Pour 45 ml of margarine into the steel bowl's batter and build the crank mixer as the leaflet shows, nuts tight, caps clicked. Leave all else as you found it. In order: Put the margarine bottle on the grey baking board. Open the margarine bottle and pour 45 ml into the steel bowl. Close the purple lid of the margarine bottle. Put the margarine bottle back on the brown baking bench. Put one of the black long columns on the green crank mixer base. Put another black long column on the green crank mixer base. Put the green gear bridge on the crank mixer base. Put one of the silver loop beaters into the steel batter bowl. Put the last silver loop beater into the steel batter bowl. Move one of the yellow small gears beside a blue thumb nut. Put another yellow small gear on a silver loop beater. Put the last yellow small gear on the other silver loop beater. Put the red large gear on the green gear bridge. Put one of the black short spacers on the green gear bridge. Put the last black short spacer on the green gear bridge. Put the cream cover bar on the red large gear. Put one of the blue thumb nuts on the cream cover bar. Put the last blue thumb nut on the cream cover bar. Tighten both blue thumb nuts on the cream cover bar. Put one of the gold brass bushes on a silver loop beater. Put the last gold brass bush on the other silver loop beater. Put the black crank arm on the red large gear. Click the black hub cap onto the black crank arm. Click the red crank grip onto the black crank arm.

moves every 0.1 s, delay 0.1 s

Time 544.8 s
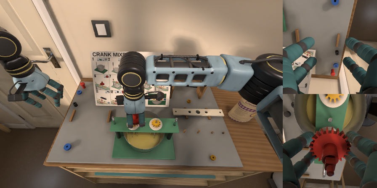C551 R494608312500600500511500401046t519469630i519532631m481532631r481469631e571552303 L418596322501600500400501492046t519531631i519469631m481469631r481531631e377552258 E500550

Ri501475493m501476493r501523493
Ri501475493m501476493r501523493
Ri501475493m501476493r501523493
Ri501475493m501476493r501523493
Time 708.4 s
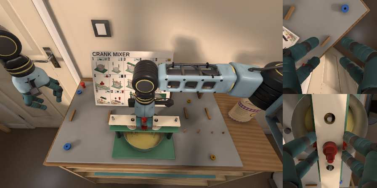C551 R503615313500600499497499400034t518475630i519525630m481525630r481475631e578556301 L418595322500600500423500436033t519524631i519475631m481475631r481525631e377554259 E500550

hold
hold
hold
hold
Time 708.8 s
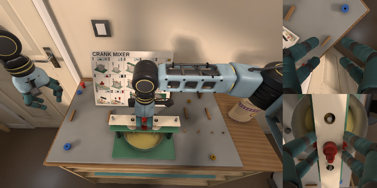C551 R503615313500600499497499400034t518475630i519525630m481525630r481475631e578556301 L418595322500600500423500436033t519524631i519475631m481475631r481525631e377554259 E500550

hold
hold
hold
hold
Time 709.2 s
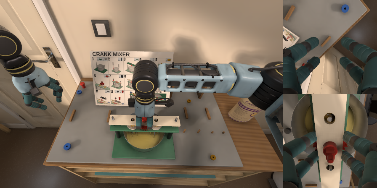C551 R503615313500600499497499400034t518475630i519525630m481525630r481475631e578556301 L418595322500600500423500436033t519524631i519475631m481475631r481525631e377554259 E500550

hold
hold
hold
hold
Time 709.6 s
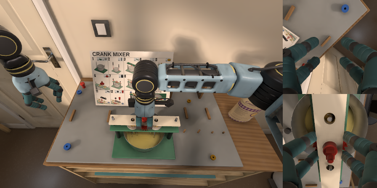C551 R503615313500600499497499400034t518475630i519525630m481525630r481475631e578556301 L418595322500600500423500436033t519524631i519475631m481475631r481525631e377554259 E500550

hold
hold
hold
hold
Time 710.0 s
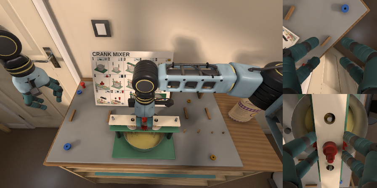C551 R503615313500600499497499400034t518475630i519525630m481525630r481475631e578556301 L418595322500600500423500436033t519524631i519475631m481475631r481525631e377554259 E500550

hold
hold
hold
hold
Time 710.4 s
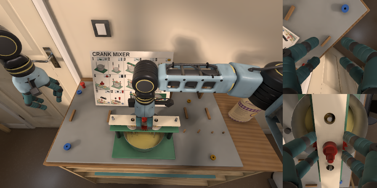C551 R503615313500600499497499400034t518475630i519525630m481525630r481475631e578556301 L418595322500600500423500436033t519524631i519475631m481475631r481525631e377554259 E500550

hold
hold
hold
hold
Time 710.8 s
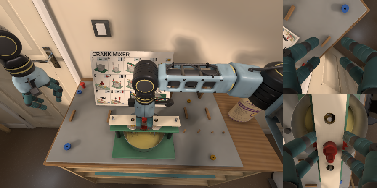C551 R503615313500600499497499400034t518475630i519525630m481525630r481475631e578556301 L418595322500600500423500436033t519524631i519475631m481475631r481525631e377554259 E500550

hold
hold
hold
hold
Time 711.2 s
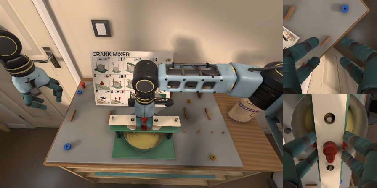C551 R503615313500600499497499400034t518475630i519525630m481525630r481475631e578556301 L418595322500600500423500436033t519524631i519475631m481475631r481525631e377554259 E500550

hold
hold
hold
hold
